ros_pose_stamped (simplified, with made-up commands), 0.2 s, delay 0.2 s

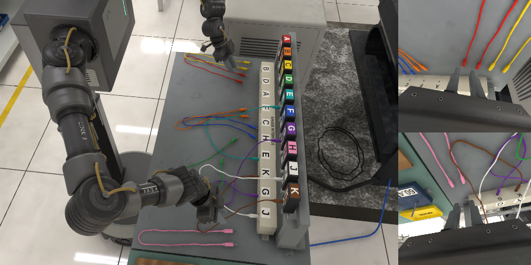R 507 -435 137, 50 0 -87, 0 100 0, 22. L 505 307 75, 47 -17 -87, 34 94 0, 22. Base. Camera 473 -879 1178, -6 59 -81, 99 11 1
right_pose: {position: {x: 0.5069, y: -0.4354, z: 0.1373}, orientation: {x: 0.001, y: 0.966, z: -0.002, w: 0.257}}
right_gripper: {position: 0.0221}
left_pose: {position: {x: 0.5054, y: 0.3069, z: 0.0752}, orientation: {x: 0.169, y: 0.952, z: -0.045, w: 0.253}}
left_gripper: {position: 0.0225}
base: {forward: 0.0000, left: 0.0000, turn_left: 0.000}

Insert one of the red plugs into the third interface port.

right_pose: {position: {x: 0.5071, y: -0.4356, z: 0.1372}, orientation: {x: 0.001, y: 0.966, z: -0.002, w: 0.257}}
left_pose: {position: {x: 0.5361, y: 0.2967, z: 0.0226}, orientation: {x: 0.178, y: 0.949, z: -0.048, w: 0.256}}
